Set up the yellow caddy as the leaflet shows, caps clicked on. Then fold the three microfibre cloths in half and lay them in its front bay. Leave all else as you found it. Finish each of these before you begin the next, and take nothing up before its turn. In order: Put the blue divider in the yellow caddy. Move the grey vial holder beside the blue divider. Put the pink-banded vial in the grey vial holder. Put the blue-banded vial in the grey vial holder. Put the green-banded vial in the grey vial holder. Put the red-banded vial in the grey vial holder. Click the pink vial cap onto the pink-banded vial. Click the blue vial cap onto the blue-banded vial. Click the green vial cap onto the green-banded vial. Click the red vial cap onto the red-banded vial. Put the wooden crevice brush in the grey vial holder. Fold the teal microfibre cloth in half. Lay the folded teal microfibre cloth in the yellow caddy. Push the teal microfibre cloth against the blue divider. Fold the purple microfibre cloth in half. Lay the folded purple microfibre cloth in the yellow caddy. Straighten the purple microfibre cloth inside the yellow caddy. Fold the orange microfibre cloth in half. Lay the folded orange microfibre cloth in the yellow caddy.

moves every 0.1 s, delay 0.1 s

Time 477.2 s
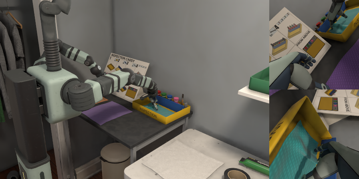C523 R534685628535594498481510598058t513489603i513584605m505536562r492534556e490608549 L463671650511599490416504446065t512500604i518422605m503422605r489421602e376588642

hold
Ri500497501
Ri501497501
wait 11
R499499498
R497499500
R496500501
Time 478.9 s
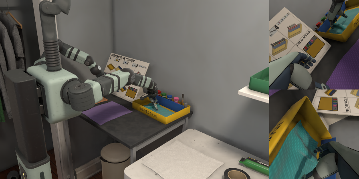C523 R534685628535594498481510598056t513489603i513581606m505536562r492534556e490608549 L463671650510599490416504446065t512500604i518422605m503422605r489421602e376588642

R495500501
R495499501
R495499502
R495500502i501501500
R496500501i501502500
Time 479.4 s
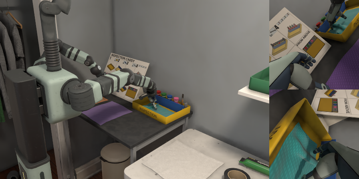C523 R532685629535594497482510598054t513489603i513577606m505536562r492534556e489608550 L463671650510599490416504446065t512500604i518422605m503422605r489421602e376588642

R496499501
R495499501i501503499
Ri501503499
R498499499i501504499
hold
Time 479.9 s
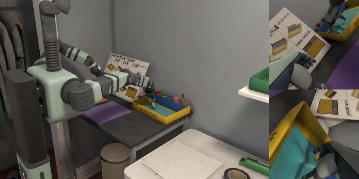C523 R530685631535594497482510598055t513490603i513578606m505536562r492534556e488609551 L463671650510599490416504446065t512500604i518422605m503422605r489421602e376588642

hold
hold
Ri500501500
hold
hold
hold
hold
Ri501500500
hold
hold
Ri500501500
Ri499500500
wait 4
Ri501500500
hold
hold
hold
Ri500499500
hold
hold
hold
Ri500499501
hold
hold
hold
